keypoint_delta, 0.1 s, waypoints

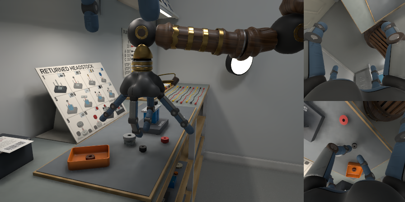R -27 234 619, 0 100 0, -38 0 -93, 30, tips 0 -24 179, 146 0 157, 0 25 179, -146 0 158. L -112 -47 249, 0 100 0, 15 0 99, 195, tips 0 110 179, 110 0 179, 0 -110 179, -110 0 179. Base. Camera 322, 0 23 97, 100 0 0

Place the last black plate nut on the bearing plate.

R500499500502500504498500496t500501499i500500500m501499500r500500500 L500500500500500500500500500 B500500500
